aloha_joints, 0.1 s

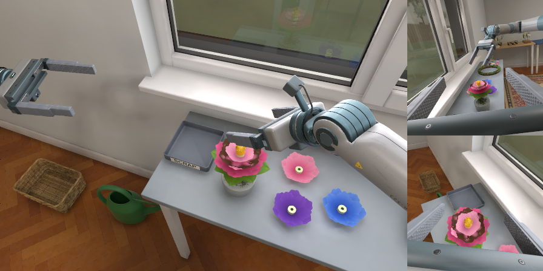R joints 24 87 -23 129 -91 44 4, 545 -327 317, 58 46 -67, 60 -80 -3, 128. L joints 42 31 -20 108 -66 69 -43, 563 84 408, -4 -100 -6, -100 4 -3, 128. Torso joints 712. Camera 87 -276 847, 62 10 -78, 9 -99 -6
[0.734, 0.540, -0.358, 1.890, -1.147, 1.201, -0.745, 1.00, 0.426, 1.522, -0.397, 2.245, -1.593, 0.764, 0.067, 1.00, 0.712]

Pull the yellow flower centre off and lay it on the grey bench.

[0.734, 0.539, -0.358, 1.890, -1.146, 1.201, -0.745, 1.00, 0.321, 1.446, -0.372, 2.218, -1.629, 0.714, -0.042, 1.00, 0.711]
